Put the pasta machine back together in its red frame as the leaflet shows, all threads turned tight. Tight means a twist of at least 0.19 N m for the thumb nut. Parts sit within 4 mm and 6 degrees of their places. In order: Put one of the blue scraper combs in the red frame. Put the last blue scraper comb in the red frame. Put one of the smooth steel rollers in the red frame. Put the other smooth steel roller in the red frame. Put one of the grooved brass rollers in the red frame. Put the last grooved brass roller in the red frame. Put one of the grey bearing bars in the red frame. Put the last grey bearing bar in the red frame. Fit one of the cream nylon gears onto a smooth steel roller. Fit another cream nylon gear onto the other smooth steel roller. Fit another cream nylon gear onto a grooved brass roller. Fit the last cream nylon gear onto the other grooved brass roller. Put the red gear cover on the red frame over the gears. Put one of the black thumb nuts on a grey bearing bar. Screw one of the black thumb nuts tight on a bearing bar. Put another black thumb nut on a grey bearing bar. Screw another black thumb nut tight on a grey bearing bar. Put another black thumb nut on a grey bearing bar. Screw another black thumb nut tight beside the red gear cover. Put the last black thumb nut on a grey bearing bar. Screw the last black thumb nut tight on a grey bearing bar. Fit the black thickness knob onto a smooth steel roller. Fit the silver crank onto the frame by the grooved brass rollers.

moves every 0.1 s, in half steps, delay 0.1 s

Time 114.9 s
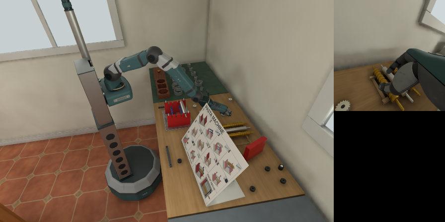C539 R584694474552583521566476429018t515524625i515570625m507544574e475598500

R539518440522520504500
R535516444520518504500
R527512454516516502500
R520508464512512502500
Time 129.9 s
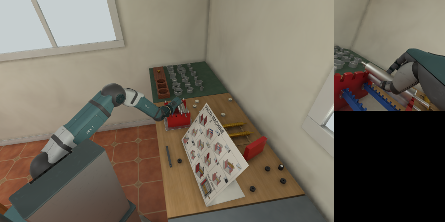C539 R507684496527571565570439538012t515528624i515565625m507545563e437599404

hold
R502504501500500496500
R501510503500498491500
R499510502
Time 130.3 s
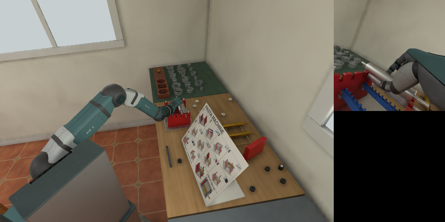C539 R507684496528571565569438538012t515528624i515565625m507545563e438600405

R497508501
R497506501t505521493
R499504502
R499502502
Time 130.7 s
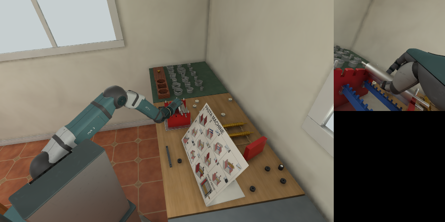C539 R507686497529570565567436538012t515528624i515565625m507545563e438602405

R500502500
R501502498
hold
Rt501521493
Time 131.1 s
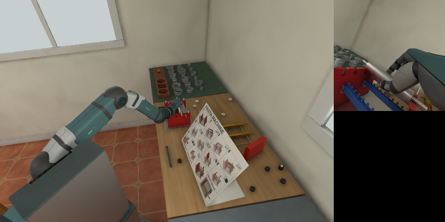C539 R507687497529570565567436538012t517528624i515565625m507545563e438603406

R498498499
hold
hold
R499498497
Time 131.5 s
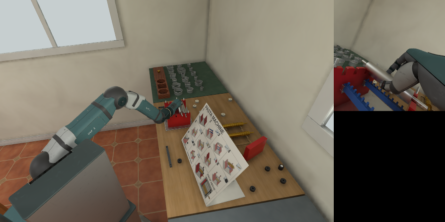C539 R507688497529570565567436538012t516528624i515565625m507545563e438603406

R500496496
R500498496
hold
R500500500
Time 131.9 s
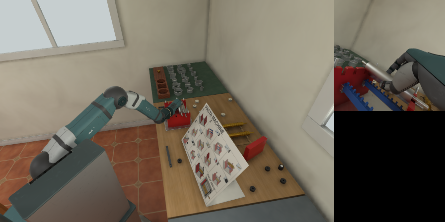C539 R507687496529570565567436538012t516528624i515565625m507545563e438603406

R499498502
R499498502
hold
hold
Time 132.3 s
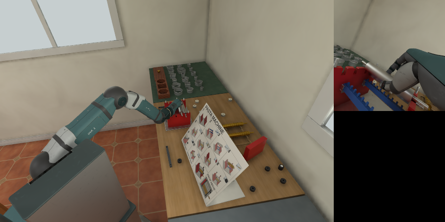C539 R507688497529570565567436538012t516528624i515565625m507545563e438603406

hold
R500504500
R500508500499500497500
R498512499
R498512499496500498500
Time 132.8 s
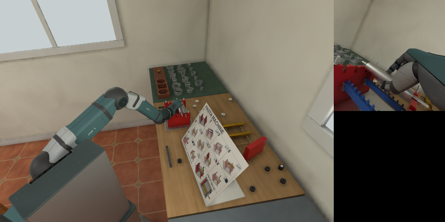C539 R507689497530570565566436539012t516528624i515565625m507545563e438604406

R498510499
R500508500499500497500
R501506498
hold
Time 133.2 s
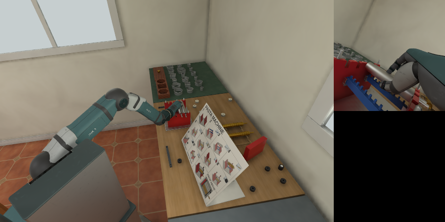C539 R507691497530570564565435540012t516528624i515565625m507545563e439606406

hold
R500502500t501511497i502490497
Rt500499500i500499500
R500500500t500498500i500502500
Rt500498500i499503500
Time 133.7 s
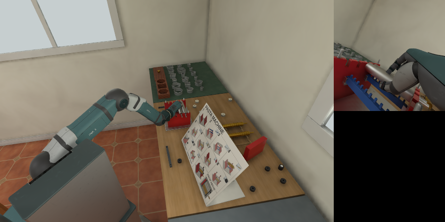C539 R507692497531570564565435540015t516525625i515565625m507545563e439606406

Ri500503500
hold
hold
Rt500502499
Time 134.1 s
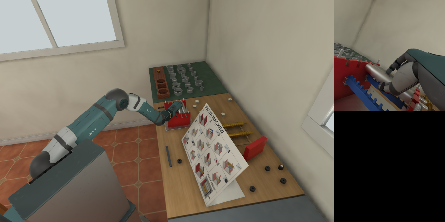C539 R507692497531570564565435540018t516524625i515568625m507545563e439606406

hold
Ri500499500
hold
Rt499502500
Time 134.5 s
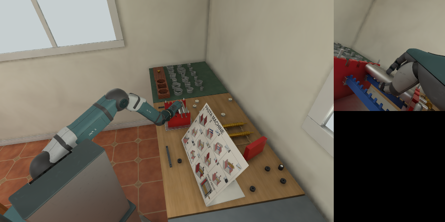C539 R507692497531570564565435540017t516524624i515568625m507545563e439606406

hold
hold
Rt499503500
R498498499i499499500
R489484494
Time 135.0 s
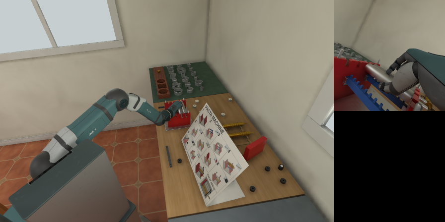C539 R507692497531570564565435540017t516525624i515568625m507545563e439606406

R480466490499498502500
R477444493
R474432502498498504500t500499500i501501500m500499503
R457444527499494511500t500498500i500501500m500499506
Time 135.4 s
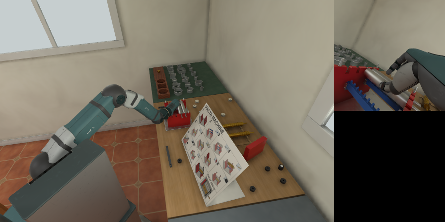C539 R504685495530571564565436540014t515527624i515567625m507545563e437599405

R435466552498490517500
R421480565498488521500i500501500m500500506
R420482567497490523500m499501504
R419484566495490522500m499501503
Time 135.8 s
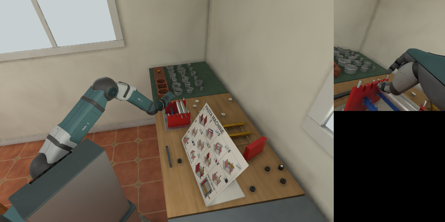C539 R492677504518574565569444545016t515525624i515568625m507544569e430591406

R416486562495490522500m500500502
R411492560495490522500m500500502
R410496557493490521500
R409498554493492521500m500500502
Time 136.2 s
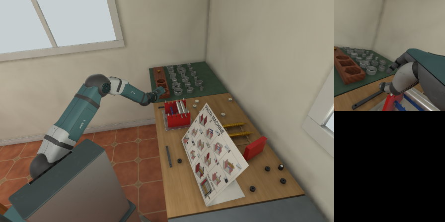C539 R471674518499578563574459553017t515525624i515569625m506544573e420589410

R409498554493492521500
R406498551492492520500
R405498548492492520500
R404498543492494520500
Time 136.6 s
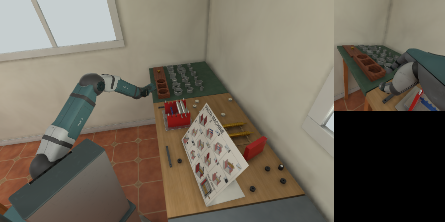C539 R451674529483580557576474559017t515525624i515569625m506544574e413590414

R401500539491494518500
R401500539489494517500
R399502538489494517500
R401512535489494517500
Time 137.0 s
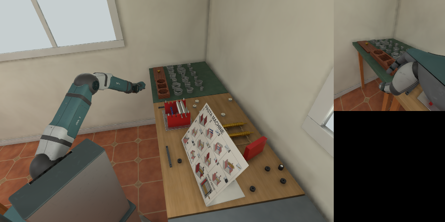C539 R431674537470581550576489564017t515525624i515569625m506544574e405592418

R401524530490496515500
R404536525490496515500
R407546519488496514500
R409550519489496512500
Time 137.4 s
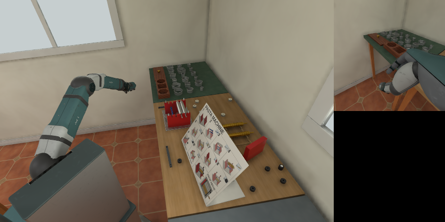C539 R412679542460581544575501566017t515525624i515569625m506544574e400597421

R411548519490496511500
R419542517490498511500
R433534513491498509500
R462520508
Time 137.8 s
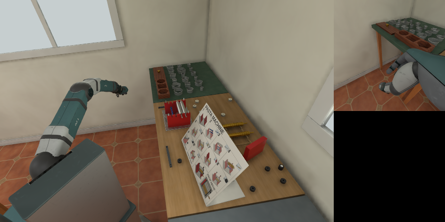C539 R394689545453580536573513567017t515525624i515569625m506544574e393606426

R485506503
hold
R500498500500500500500
hold
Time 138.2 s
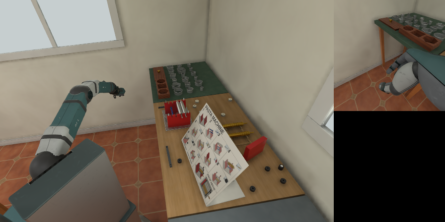C539 R389691546451580534572515568017t515525624i515569625m506544574e391610427

hold
B501500499
B503500497
B507500492
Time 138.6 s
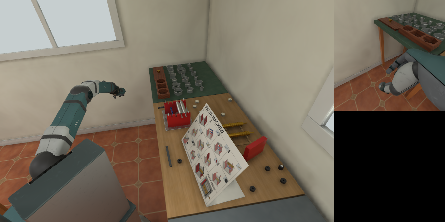C539 R389691546451580534572515567017t515525624i515569625m506544574e391610427

B512500487
B517500482
B522500478
R500500500 B527500474
